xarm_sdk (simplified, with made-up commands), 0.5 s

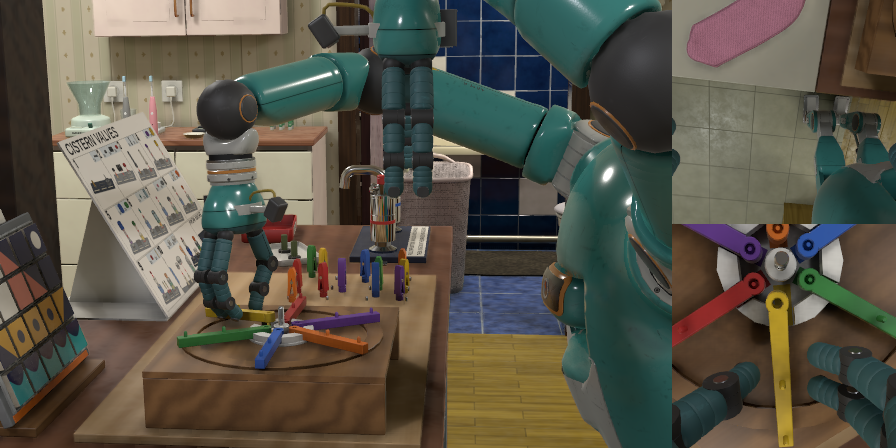R 543 -25 106, -5 9 -99, 58 81 5, 29, tips 0 -24 146, 12 22 147, -12 22 147. L 345 296 324, 0 0 -100, 0 -100 0, 126, tips 0 75 145, 12 -74 147, -12 -74 147. Base. Camera 353 1223 466, 6 -98 -20, -100 -6 -2
right.set_servo_cartesian([543.1, -25.1, 106.3, 177.4, -5.6, 144.5])
right.set_gripper_position(194)
right.move_thumb(0.0, -23.7, 145.9)
right.move_index(11.5, 22.3, 146.8)
right.move_middle(-11.5, 22.1, 146.7)
left.set_servo_cartesian([344.7, 296.0, 323.8, 179.9, 0.0, 0.1])
left.set_gripper_position(850)
left.move_thumb(0.0, 75.1, 145.4)
left.move_index(11.5, -74.1, 146.5)
left.move_middle(-11.5, -74.1, 146.5)
base.move(0.0, 0.0, 0.0)

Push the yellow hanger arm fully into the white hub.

right.set_servo_cartesian([543.1, -24.7, 103.4, 177.4, -5.6, 144.5])
right.set_gripper_position(145)
right.move_thumb(0.0, -17.7, 146.0)
right.move_index(11.5, 17.3, 146.8)
right.move_middle(-11.5, 17.1, 146.7)
left.set_servo_cartesian([344.5, 296.2, 324.3, 179.9, -0.1, 0.1])
